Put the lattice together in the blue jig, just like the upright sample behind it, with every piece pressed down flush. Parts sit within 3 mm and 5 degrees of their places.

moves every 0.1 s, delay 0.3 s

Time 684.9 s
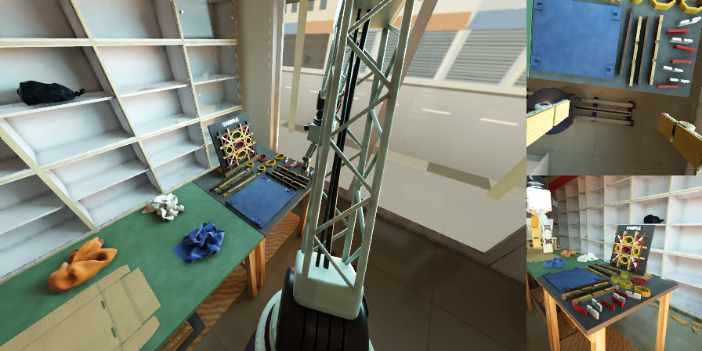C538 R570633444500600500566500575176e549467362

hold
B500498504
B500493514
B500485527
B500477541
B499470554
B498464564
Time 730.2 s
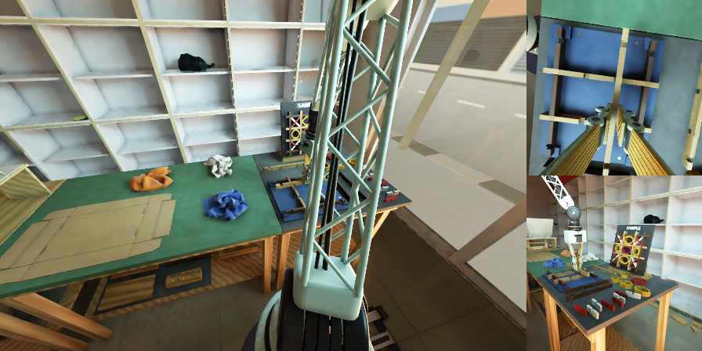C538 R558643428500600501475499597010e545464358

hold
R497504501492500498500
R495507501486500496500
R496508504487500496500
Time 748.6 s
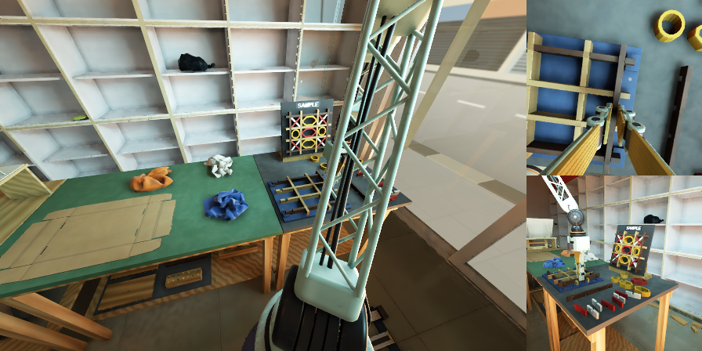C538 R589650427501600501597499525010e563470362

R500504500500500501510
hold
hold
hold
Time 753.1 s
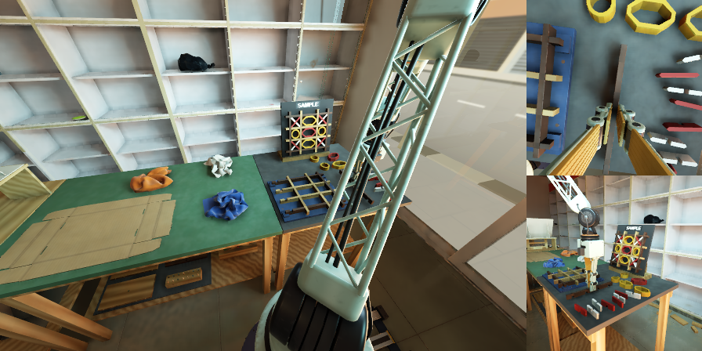C538 R626649432500600500597500525010e583478363

R451489490
R446495489
R444500488
R444499488
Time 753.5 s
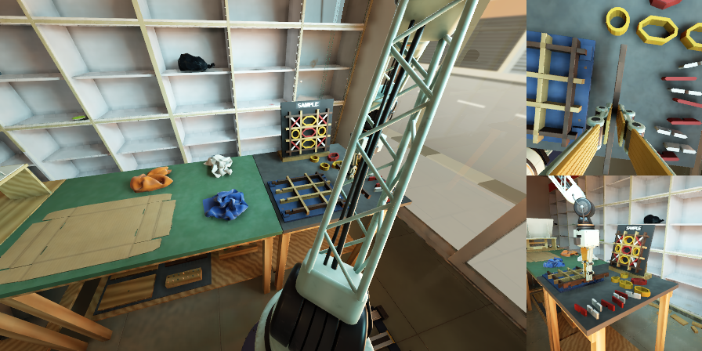C538 R613639429501600501597499525010e572469357

R444500488
R444500488
R444500488
R444500488
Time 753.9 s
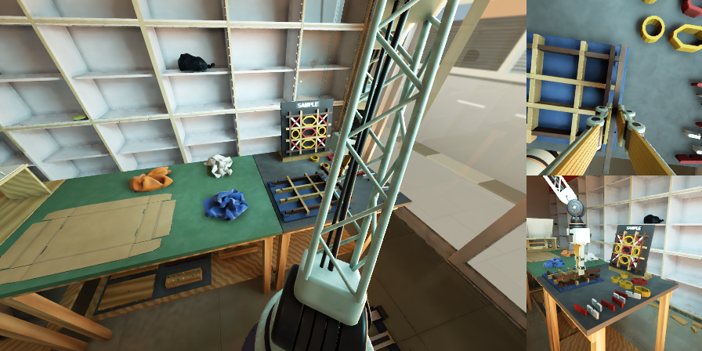C538 R589638424502600501597498525010e559464353

R443500488
R444500488
R443500488
R444501488
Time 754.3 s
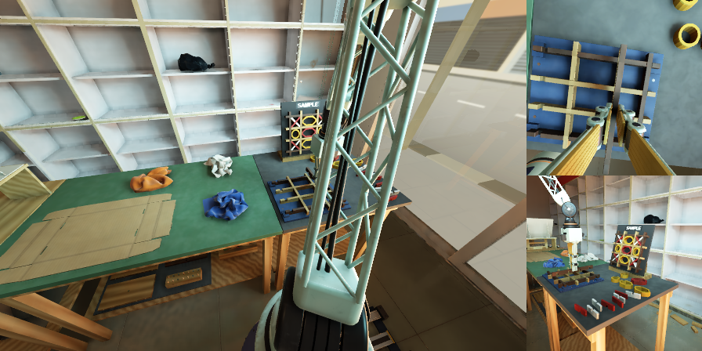C538 R566638419502600501597498525010e547460350

R445501488
R448502489
R455506491
R464509493
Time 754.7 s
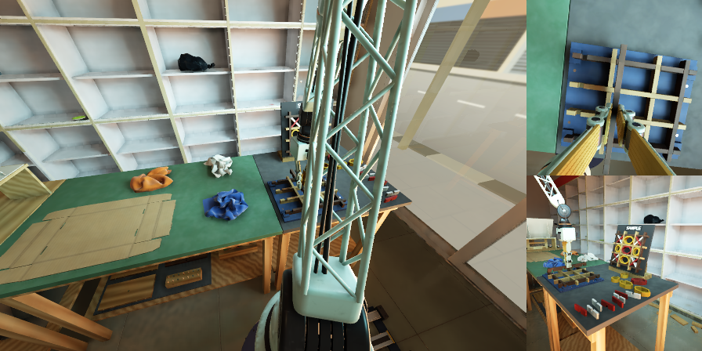C538 R541639413502600501597497525010e535457347

R478511496
R490510498
R498507500
hold
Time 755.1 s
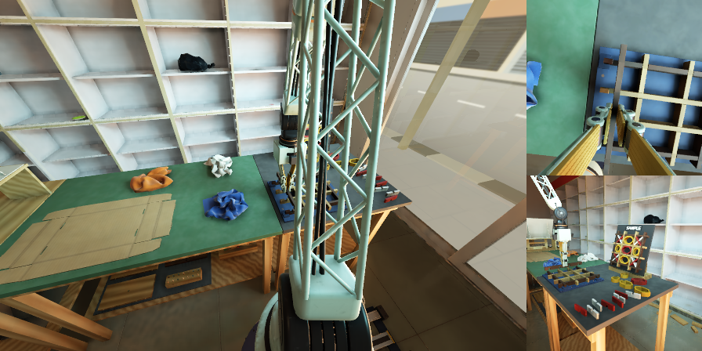C538 R528642411502600500597498525010e527457348

hold
hold
R499503501501500494500
R497505502502500489500
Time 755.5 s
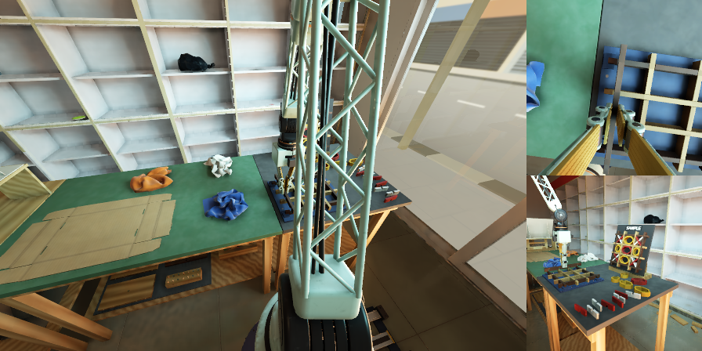C538 R528643411500600500597500525010e528458349

R495506503503500487500
R495504501503500491500
R496504499501500498500
R500505499498500506500
